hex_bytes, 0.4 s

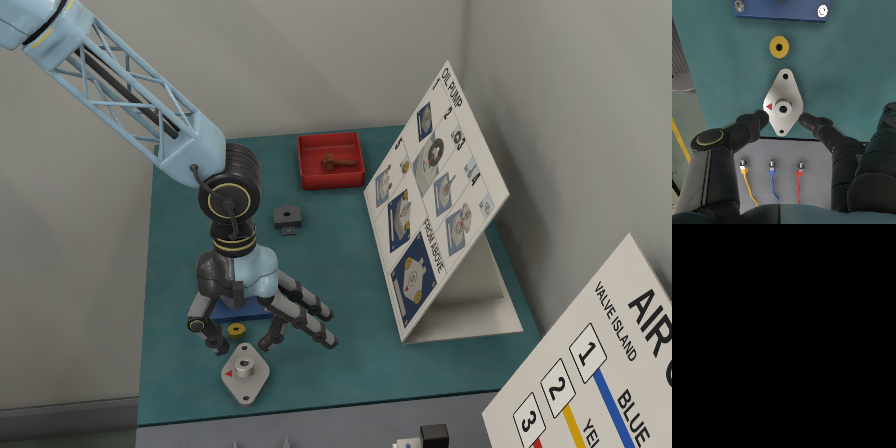R -166 1023 1134, -2 100 0, 99 2 11, 40, tips 0 -33 176, 30 125 157, 0 31 178, -30 125 157. Camera 1091, -2 58 81, 100 3 0

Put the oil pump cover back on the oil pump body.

8067FB8F47E97F181BBB5800800800800800800800800800800800800
